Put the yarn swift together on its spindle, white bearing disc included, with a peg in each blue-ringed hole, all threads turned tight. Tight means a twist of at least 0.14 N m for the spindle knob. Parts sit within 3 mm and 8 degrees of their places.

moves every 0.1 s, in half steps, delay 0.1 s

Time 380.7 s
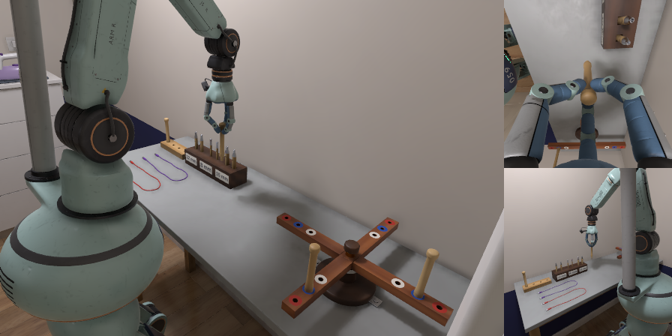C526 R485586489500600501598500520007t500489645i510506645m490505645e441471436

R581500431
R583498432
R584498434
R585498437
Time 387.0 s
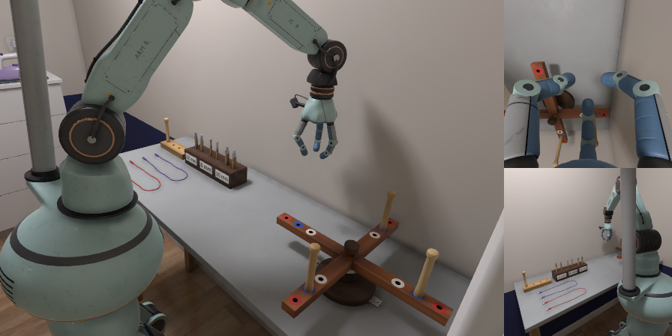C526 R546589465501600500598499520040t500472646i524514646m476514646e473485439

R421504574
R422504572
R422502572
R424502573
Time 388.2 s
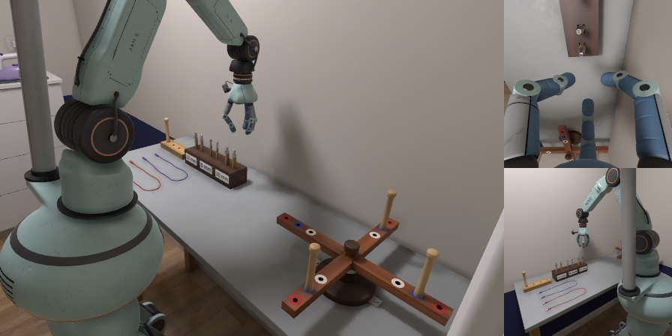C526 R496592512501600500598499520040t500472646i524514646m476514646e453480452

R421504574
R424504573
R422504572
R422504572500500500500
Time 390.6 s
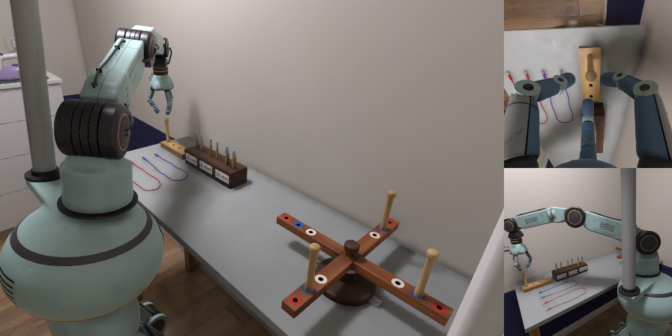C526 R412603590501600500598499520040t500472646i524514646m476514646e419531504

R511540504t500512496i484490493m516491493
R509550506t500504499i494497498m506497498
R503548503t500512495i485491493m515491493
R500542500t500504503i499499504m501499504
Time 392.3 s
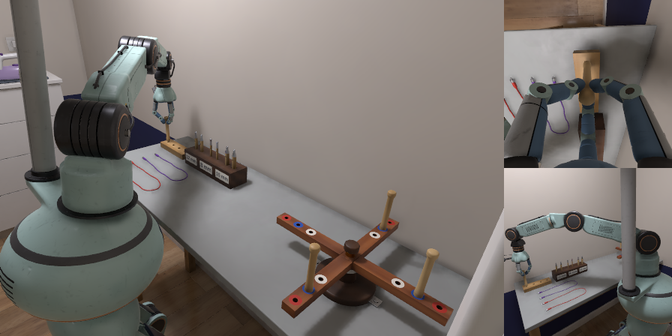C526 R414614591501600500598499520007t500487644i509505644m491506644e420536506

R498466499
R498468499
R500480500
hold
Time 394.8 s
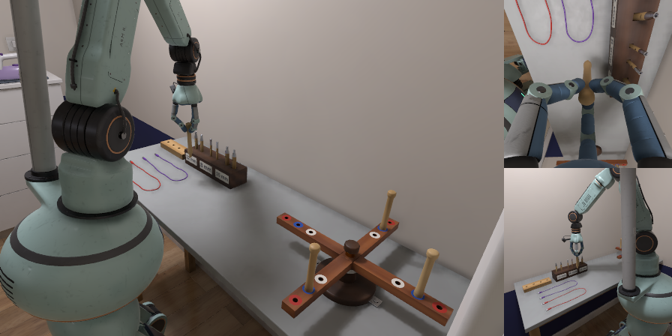C526 R456594509500600501598500520007t500487644i509505644m490505644e438473444

R564492415
R564492420
R568492420
R570492420
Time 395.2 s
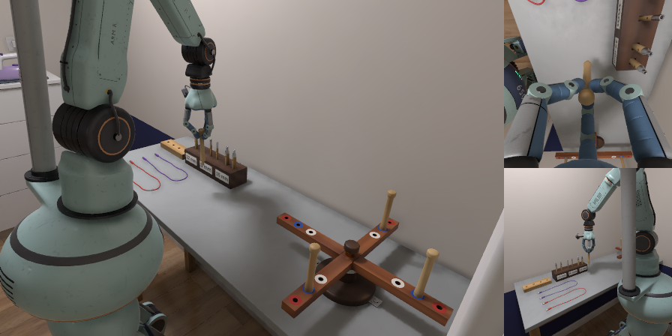C526 R471592491500600501598500520007t500487644i509505644m490505644e438470434

R570492422
R572490421498500499500
R574490422
R575492424
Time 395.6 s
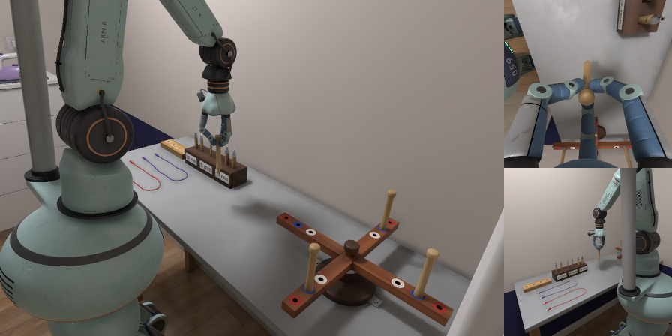C526 R484591475500600501598500520007t500487644i509505644m490505644e437470430

R577492425
R579492426
R579490426
R580490428
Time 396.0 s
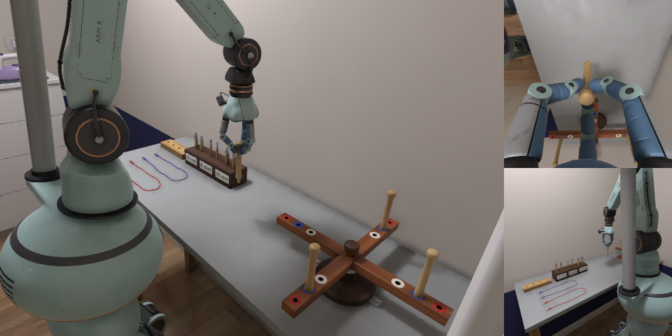C526 R502589456500600501598500520007t500487644i509505644m490505644e442470428

R580492428i468480470
R582492429
R584492430
R583492432
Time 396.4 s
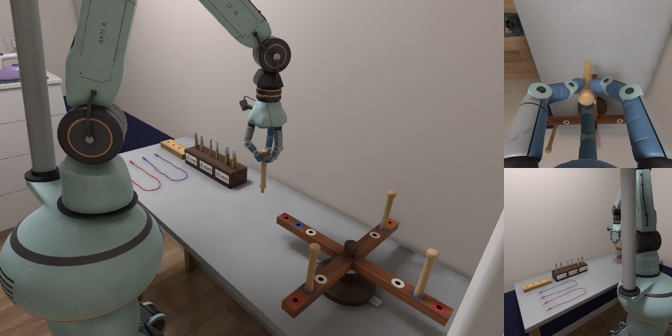C526 R517587442500600501598500520007t500487644i509505644m491505644e449472428

R582496434
R575510441
R562528452
R537538472
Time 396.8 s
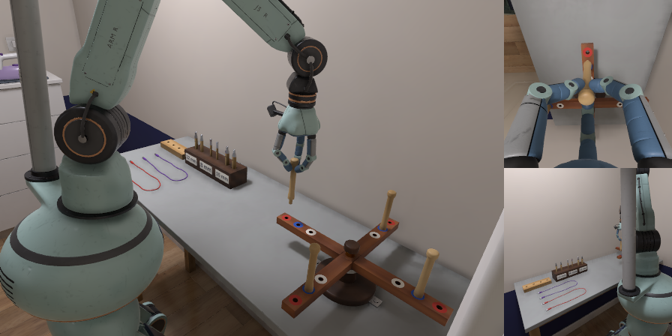C526 R534587428500600500598500520007t500487644i509505644m491505644e461476426

R513538490
R500524500
hold
hold
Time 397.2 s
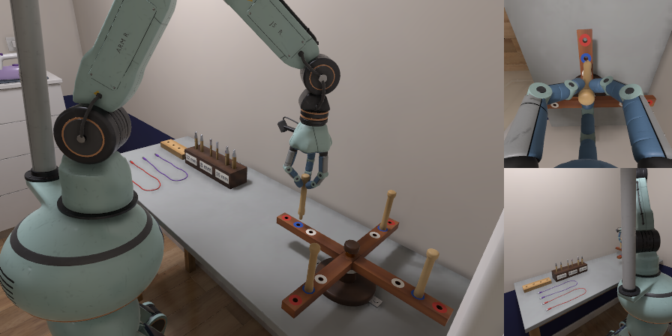C526 R539594424500600500598500520007t500487644i509505644m491505644e468480425

hold
R496510499
R493520497
R494526498
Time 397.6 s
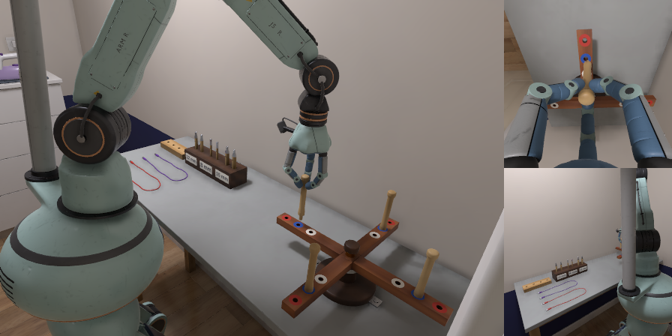C526 R538596424500600500598500520007t500487644i509505644m491505644e469480425

R498524499
R500520500
R502516501
R501512503
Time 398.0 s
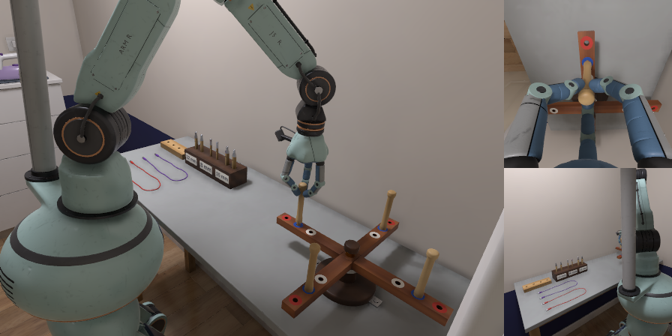C526 R538600424500600500598500520007t500487644i509505644m491505644e471481425

R501508503
R500504500
hold
hold
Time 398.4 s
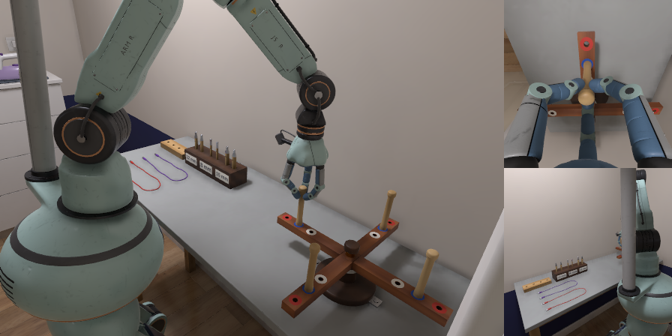C526 R538602424500600500598500520007t500487644i509505644m491505644e472482425

hold
Rt500516491i482488487m518488487
Rt500499500i499500500m501500500
Rt500498500i502501500m498501500
Rt500497500i503502500m497502500
hold
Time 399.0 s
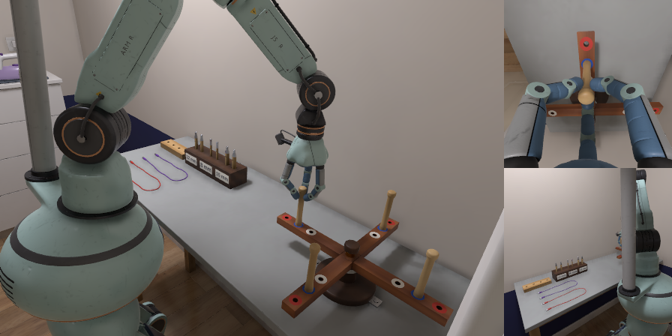C526 R538602424500600500598500520013t500484645i512506645m488506644e472482425

hold
Ri503502500m497502500
Rt500498501i504503501m496503501
Rt500497501i505503502m496503502
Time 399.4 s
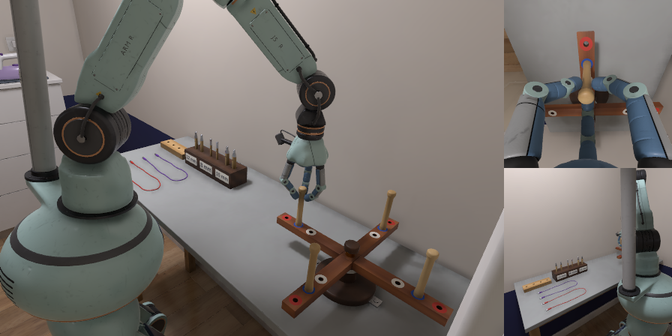C526 R538602424500600500598500520017t500483645i514507644m486508644e472482425

Rt500497501i504503502m497502502
Rm498501501
Rt500498501
Rm499501500
R500492500t500487500i511506500m489506500
R500476500t500483500i515509500m485509500
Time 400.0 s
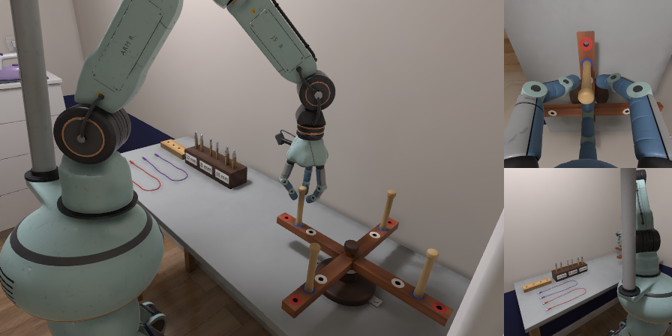C526 R538602424500600500598500520027t500478647i518511646m482511646e472482425

R498456499
R496442500
R479436498
R454438497
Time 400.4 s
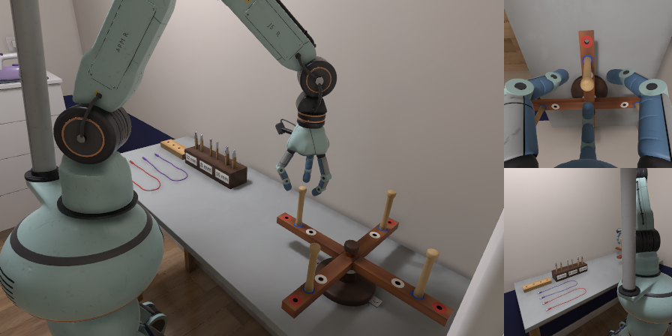C526 R537593424501600500598499520058t500462647i532519647m468518646e467479425

R435444496
R429454494
R438464495
R452474496
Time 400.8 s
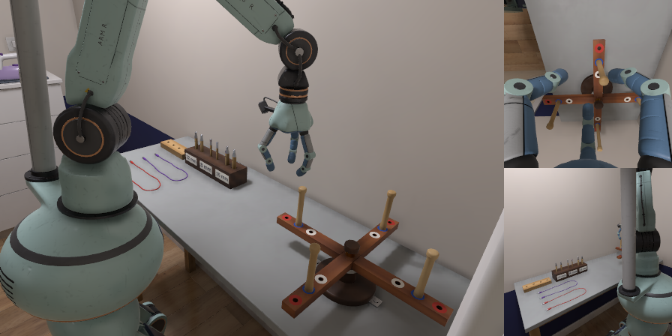C526 R525581423501600500598499520060t500462647i533519647m467519646e451472424

R471484497
R488494497
R498500499
hold
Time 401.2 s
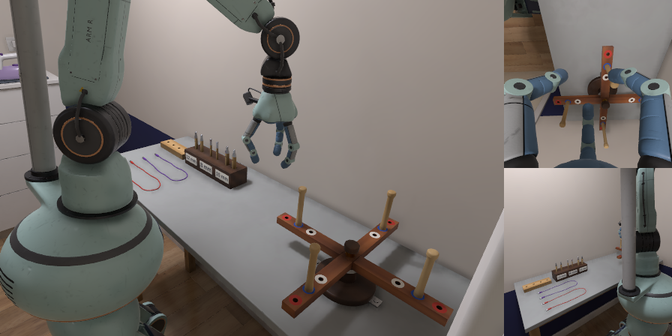C526 R518577422501600500598499520060t500462647i533519647m467519646e442470424

hold
hold
hold
hold
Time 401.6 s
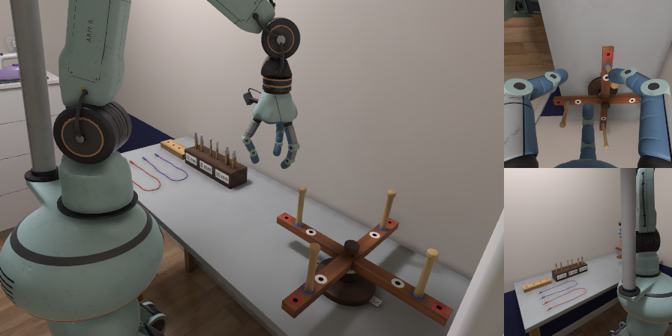C526 R518577422500600500598500520060t500462647i533519647m467519646e443470424

hold
hold
hold
hold
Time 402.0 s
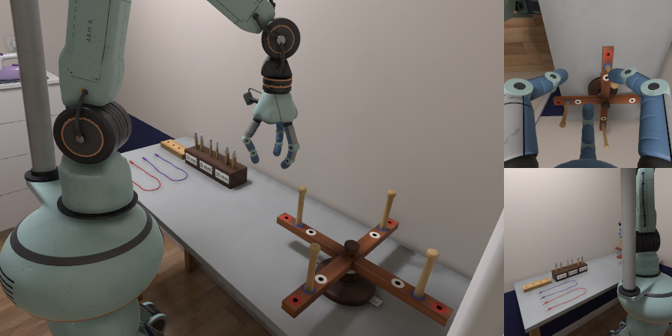C526 R518577422500600500598500520060t500462647i533519647m467519646e443470424

done
